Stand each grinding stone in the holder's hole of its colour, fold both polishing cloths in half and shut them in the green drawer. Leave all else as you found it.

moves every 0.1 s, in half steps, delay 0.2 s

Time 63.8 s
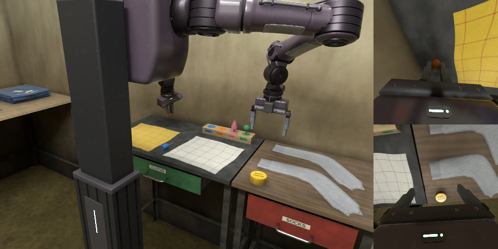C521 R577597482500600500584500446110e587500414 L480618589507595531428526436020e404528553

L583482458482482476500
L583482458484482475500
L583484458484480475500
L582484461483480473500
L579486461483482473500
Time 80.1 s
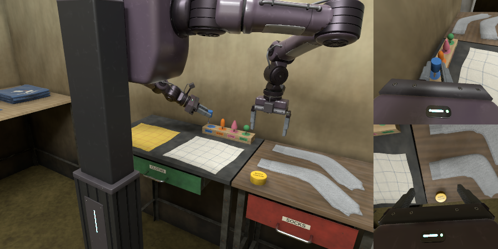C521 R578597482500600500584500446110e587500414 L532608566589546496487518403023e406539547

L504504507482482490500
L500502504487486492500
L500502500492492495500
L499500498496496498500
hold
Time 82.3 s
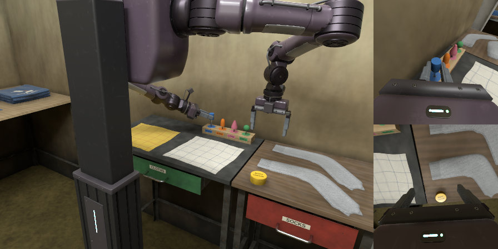C521 R578598482500600500584500446110e587501414 L534613568593537505506500400023e408548540

hold
hold
L494502499
L494504499
hold
hold
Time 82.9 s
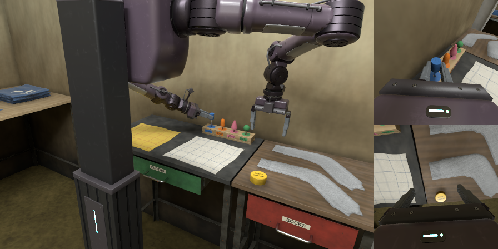C521 R578597481500600500584500446110e587500414 L534613568593536505506500400023e408548540

L496506498
L496506500
hold
L496506498
L498506497
L496506498
L493506497
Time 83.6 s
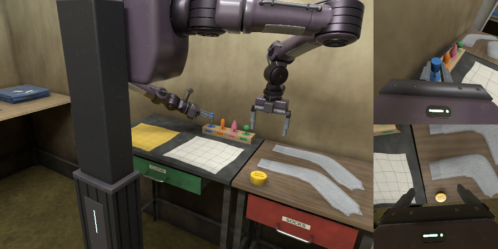C521 R578597481500600500584500446110e587500414 L534613568593536505506500400023e408548540

hold
L493506500
hold
L494506502
L497506502
hold
L497506502
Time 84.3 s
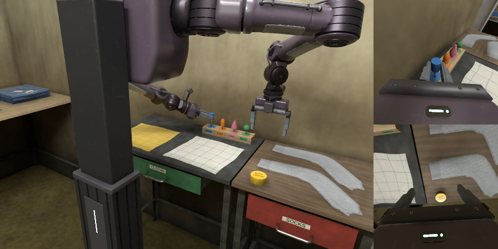C521 R578597481500600500584500446110e587500414 L534613568593536505505500400023e408548540

L499506503
L500506500
hold
L500504500
L501504497
L500504496
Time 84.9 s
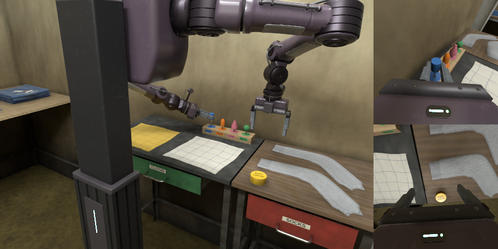C521 R577597481500600500584500447110e587500414 L534613568593536505505500400023e408548540

hold
L498504494
L496504493
L495504492
hold
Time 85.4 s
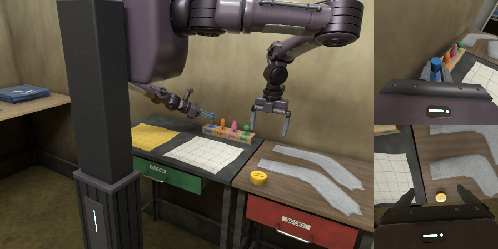C521 R577597482500600500584500447110e587500414 L534613568593536506506500400023e408548540

L493502497
L493504497
L494504499499498503500
L496506498
hold
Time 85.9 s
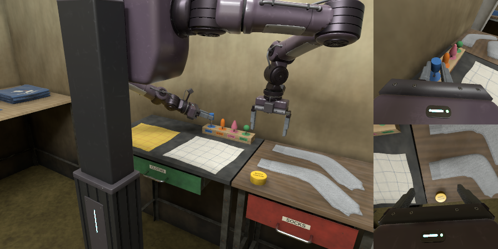C521 R578597481500600500584500446110e587500414 L534613568593536506506500400023e407548539

L494508499
L494508499498500501500
L494508499
L496502498500500500500
L497500499
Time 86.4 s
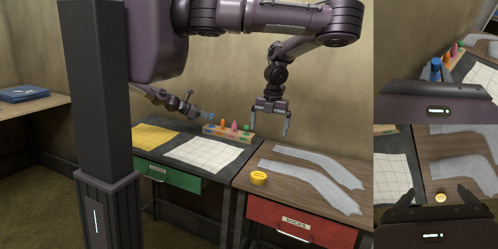C521 R578597482500600500584500446110e587500414 L534614568593536507507500400023e408549539

L497500499
L497500499
L497502499501498497500
L497504499
L497504499500500500500
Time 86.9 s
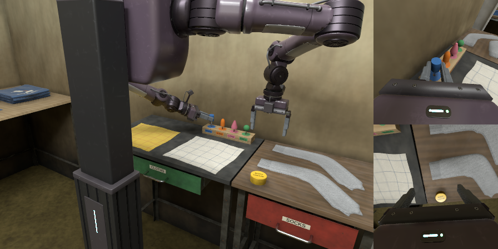C521 R578597481500600500584500446110e587500414 L534615568593536507507500400023e408549539

L498504501
L498504501
L497504499
L497504499
L497504499
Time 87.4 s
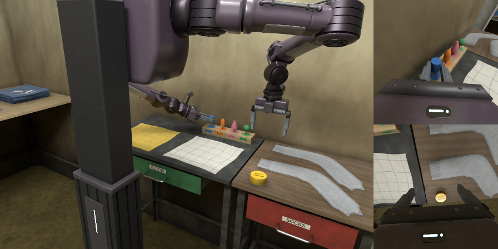C521 R578597481500600500584500446110e587500414 L534616568593535507507500400023e409550538

L497504499
L496504498498500501500
L496504498
L497504499
L497506499
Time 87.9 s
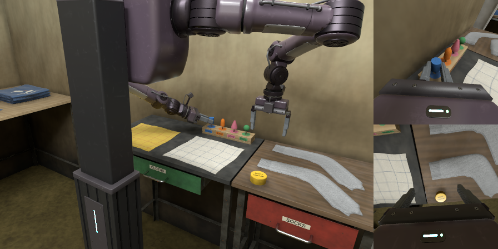C521 R578597481500600500584500446110e587500414 L534618568593536507507500400023e410550537

L497508499
L497510499499500503500
hold
L497508499
L496508498
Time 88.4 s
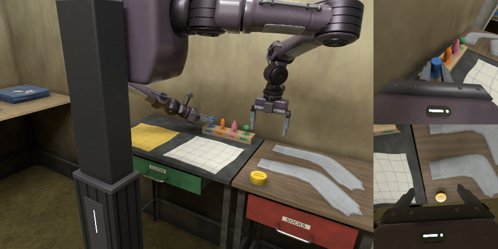C521 R577597481500600500584500446110e587500414 L534618568593535507507500400023e411551537

hold
L496506498
hold
hold
L497498499500500500500
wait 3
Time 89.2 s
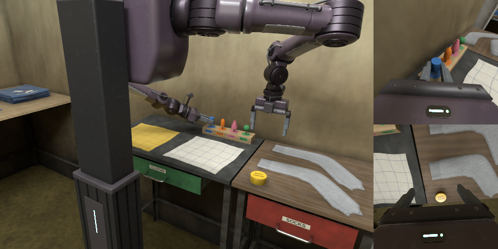C521 R578597482500600500584500446110e587501414 L534618568593536507507500400023e410551537

hold
L497498499500500500513
hold
hold
hold
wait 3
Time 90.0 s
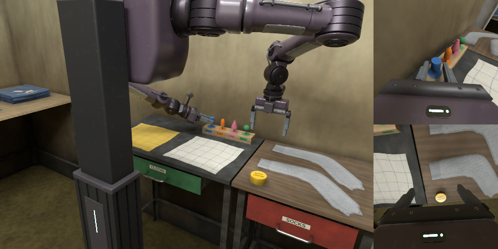C521 R578597481500600500584500446110e587500414 L534618568593536507507500400036e410550537

hold
hold
hold
L460472497
L429450494
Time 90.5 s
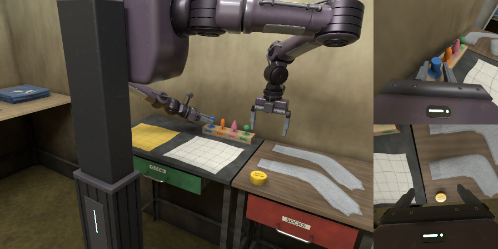C521 R578597481500600500584500446110e587500414 L534618568593536507507500400036e410550537

L443464494
L481486496
hold
L503500501
hold
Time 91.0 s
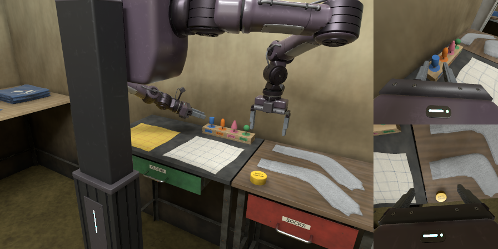C521 R577597481500600500584500446110e587500414 L524611567593536507507500400036e398546538

hold
B497502500
B489507501
B477515502
B465523503
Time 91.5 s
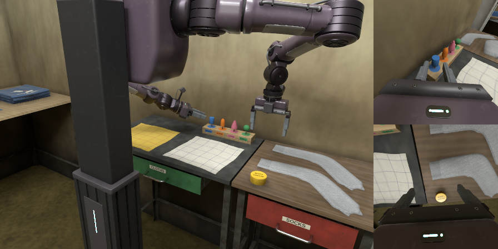C521 R577598481499600500584500447110e586500414 L524612567593536507507500400036e398546538

B456528504
B452531504
B453530504
B458527504
B467521503
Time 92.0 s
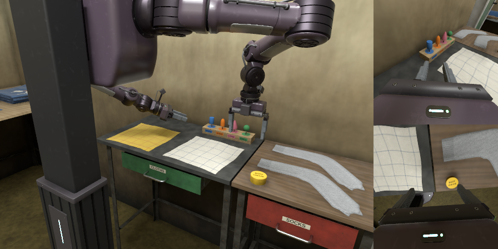C521 R552597471500600500585500448110e565500405 L497611556593536508509500400036e375546528

B479514502
B492505501
hold
hold
hold
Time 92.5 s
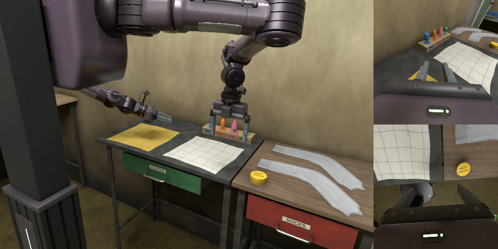C521 R538597466500600500586500448110e549501399 L482611551593536509509500400036e358547519

hold
hold
hold
hold
hold
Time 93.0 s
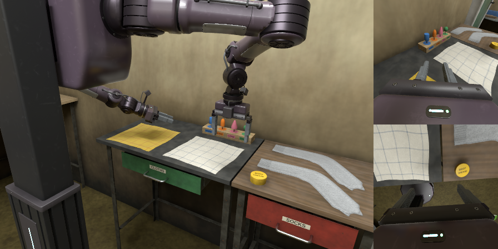C521 R538597466500600500586500448110e549500399 L483611551593536509509500400036e358546519

hold
L475500464513502506500
L452502426526502512500
L444506413532502513500
L447508418532502513503
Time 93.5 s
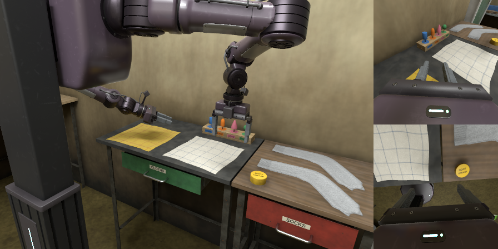C521 R539598467500600500586500448110e549500399 L480612546592539510508507401036e356546519

L452514422530502514500
L455520424531502516500e475498482
L458524427531502516500
L459526429532502513500
L460530431532502513500
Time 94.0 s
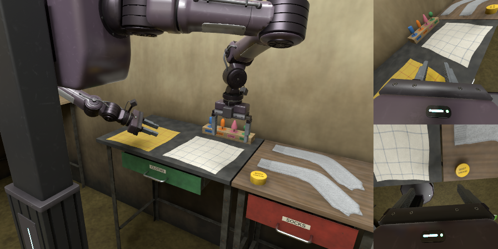C521 R539597466500600500586500448110e549500399 L467616523586547522503537407039e343544513

L462534434530502514500
L466538437530502514503
L468546440532502513500
L474552446532502513500
L478554450531502516500
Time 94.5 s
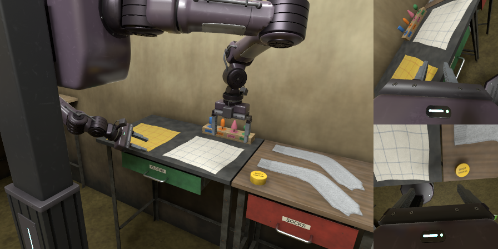C521 R539597466500600500586500448110e549500399 L457626505579551534494562422039e341550503

L482562455531502516500e538542455
L487568461530502514500
L498572471530502514500
L506576480530502514500
L513562494523502511500
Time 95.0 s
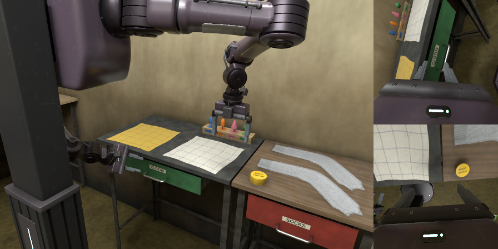C521 R539597466500600500586500448110e549501399 L453643493573550548482581443042e350561490

L516544507515502509500
L511526510509500506500
L506512506504500502500
L501504502
L498500501
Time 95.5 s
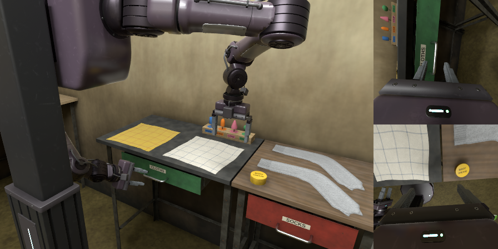C521 R539597466500600500586500448110e549501399 L457656492569547555474587458042e364568478

hold
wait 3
L513508513500500500497
L529518524500500500495
L536522527
L532522525
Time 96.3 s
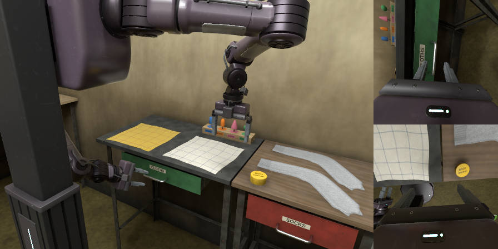C521 R539597466500600500586500448110e549501399 L458657494569547555474587458042e366569478

L524516520
L516510514
L508506509
hold
L500500500
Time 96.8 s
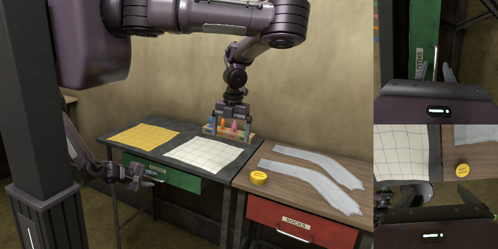C521 R539597466500600500586500448110e549501399 L466662500569547555474587458037e376570477

L498500501500500500463
hold
hold
hold
hold
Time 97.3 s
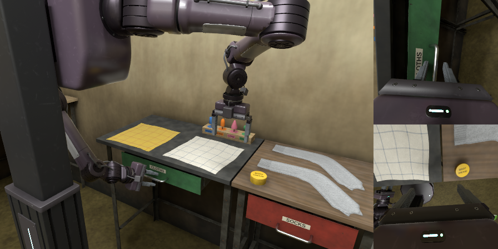C521 R539597466500600500586500448110e549501399 L467663501569547555474587458036e377570477

hold
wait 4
L491500489
L485498479
L472500459497500502500
L459500438490500506500e467496499
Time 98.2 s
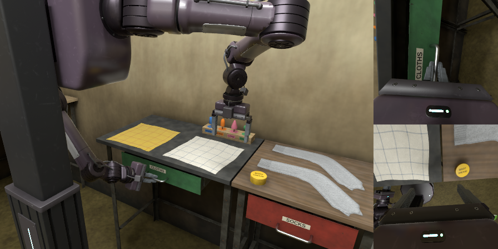C521 R539597466500600500586500448110e549501399 L467662501569547555475587458010e377570476

L450502423482500513500
L447502418476502517500
L446502416470502521500
L446504416470502521500
L445504414470502521500
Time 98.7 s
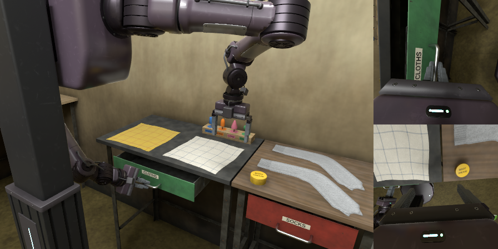C521 R539597466500600500586500448110e549500399 L459663487565558549469579448010e367569477

L444504413470502521500
L442504414470504521500e462488507
L442504414469504522500e465488508
L441506412469502522500e467488499
L441506412469502522500
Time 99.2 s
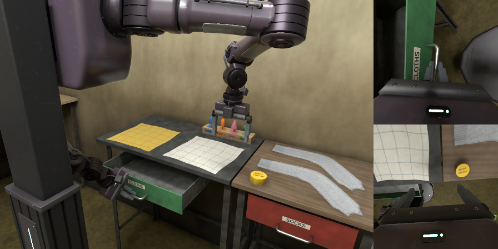C521 R539597466500600500586500448110e549500399 L448663470555576533459560431010e355566478

L441506412469504522500
L442506414470504521500
L450506427476504517500
L460508443481504514500
L471508461
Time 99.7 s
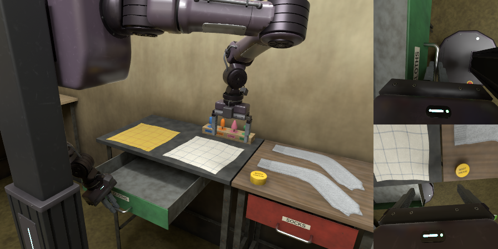C521 R539597466500600500586500448110e549500399 L435663448541591508451529418010e347563476

L479508473
hold
hold
hold
L491506494498502504510
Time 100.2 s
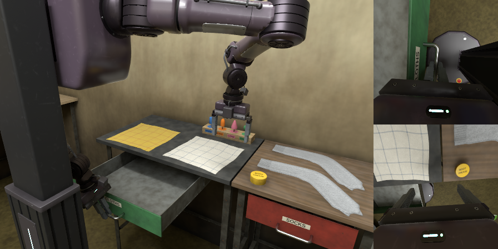C521 R539597466500600500586500448110e549500399 L430663441537593501450521416010e345562475

L494506499499502503522
L496506500
hold
hold
hold
hold
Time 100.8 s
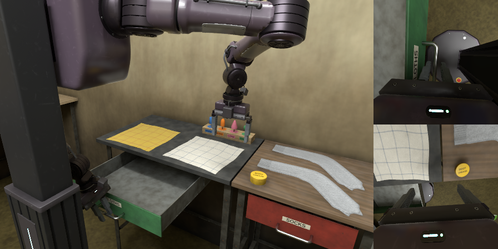C521 R539597466500600500586500448110e549501399 L430664441536593501449520416032e345562475

hold
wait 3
L500500500
hold
hold
hold
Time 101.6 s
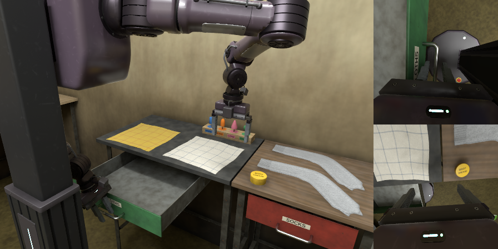C521 R539597466500600500586500448110e549500399 L430664441536593500449520416032e346562475

R497496499502484499493 L483458499
R497494502503468501485 L467416504500502500500
R496496505503464501500 L471410525496502500500
R496498505503464501478 L487420548489504502503
R497502507503464501500 L513434567489504502500
R501504509503464501493 L537446576490504504500
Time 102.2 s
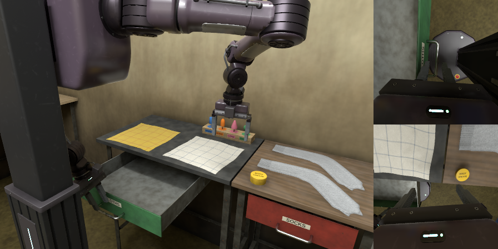C521 R539597467499600501594501465097e549500399 L426650443536593499448518416032e337556481

R499506510503464501500 L553456578492502503500e513500532
R497508511504464500492 L557464577494502501500
R496512512503464498500 L561468575494502501500
R495514515502464499493 L562470574494502501500
R497516518503464501500 L564476573496504500500
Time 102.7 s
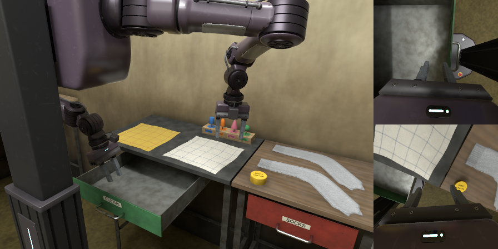C521 R539599470498600504600502500073e549501400 L436636464534594490446510417035e336553490

R496520521503464501493e502504527 L569480573496504500503
R497524525503464501500e503502531 L569480570497502502500
R498528527504464500493e502506537 L571482569497502502500
R499532529504464500500 L571484569497502502500
R498534532503464501492 L574484570496502500500
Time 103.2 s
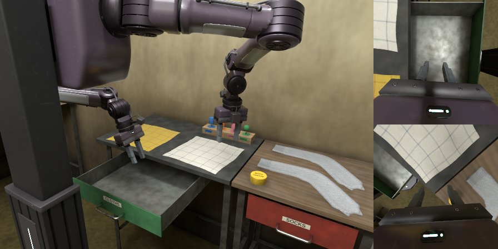C521 R538604475496600505594502535059e550502406 L455629485533593485444506417035e355561494

R498538534503464501500 L574486567
R498544539503464501496 L574490567498502501500
R501552544504464500500 L575492569498502501500
R504554549504466500500 L577492568498500501503
R506548541502472499500 L579496564497500499500
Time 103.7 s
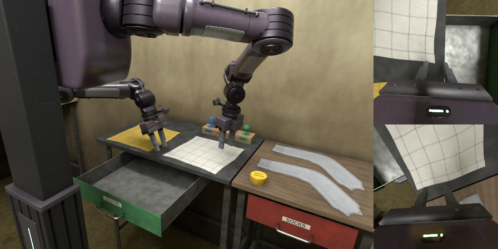C521 R538614484493600506578502562040e549506418 L474626502532593482443503418038e380562503

R506536532502480499500 L576502559497500499500
R504522518502488499500 L561506545
R503508508 L544508529500500500500
R498500501 L524506516
L509502506
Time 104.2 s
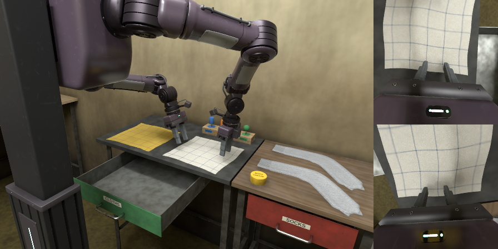C521 R541628495491599506559501581040e545513431 L498626521531593478442500419041e405551511

hold
R497498499 L497500499
hold
L497498499
hold
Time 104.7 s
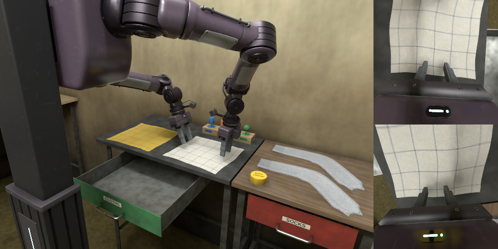C521 R541628496492599506558500581040e545513432 L502627523531593478442500419041e411548511

hold
R496496498 L496496498
R495496496 L494496499
hold
hold
R497498499
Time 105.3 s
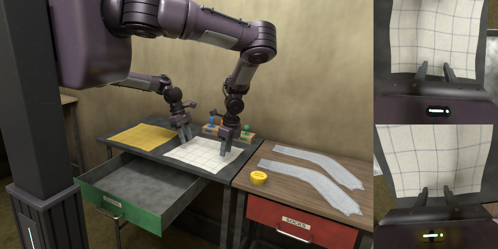C521 R540628495492599506558500581040e545513431 L502627524531593478442500419041e411548511

hold
R497506499 L497506499
R500522500500498500500 L499520498
R500528500 L499526498
R500522500 L499524498
R497514499 L497514499
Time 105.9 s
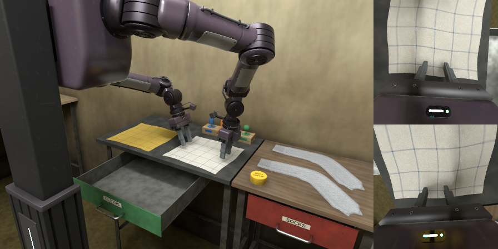C521 R541631495491599506558500582040e544514432 L502630523530593478442500419041e412548511

R497506499 L494506499
R497502499500500500496 L494504499500500500496
R499502498
hold
R497502499
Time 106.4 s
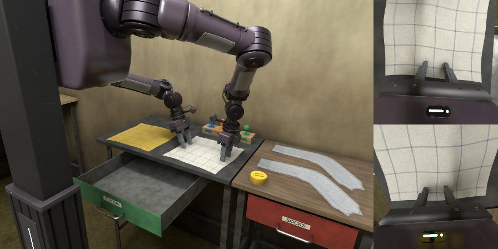C521 R541634495491599506558500582040e543516434 L502633524531593478442500419041e413547510

L496504500500500500496
R498502497500500500496
L494504499500498500496
R498502497500500500496
L494504499501500502496
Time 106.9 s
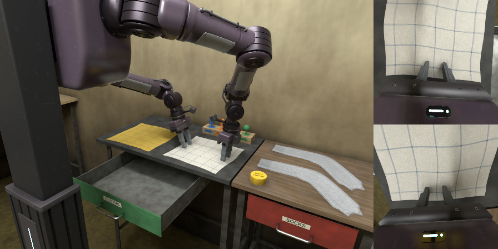C521 R541634495491599506558500582033e543516434 L502633524531593478442500419030e414547510

R499502498500500500496
L494504499500500500496
R499502498499500498496
R497502499 L497504499500500500496
R497502499500500500496
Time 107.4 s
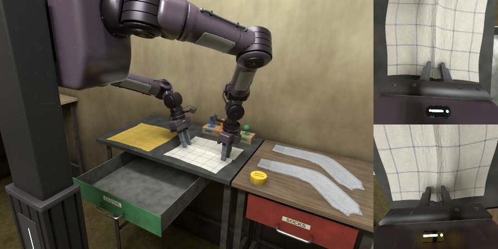C521 R541634495491599506558500582022e543516434 L502633524531593478442500419023e414547510

L496504498501498502496
R497502499500500500496
L496504498500500500496
R496502498500500500496
L496504498500500500497
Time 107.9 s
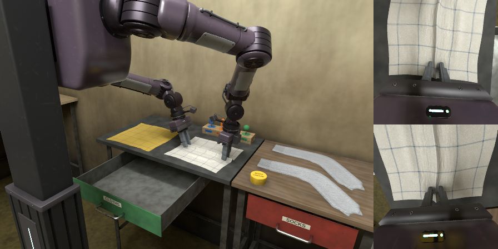C521 R541634495491599506558500582015e543516434 L502633524530593479442500418013e414547510

R497502499500500500497 L494502499
R499498498 L494498499500500500497
R499496498500500500497 L494496499
L494496499500500500497
R498496497
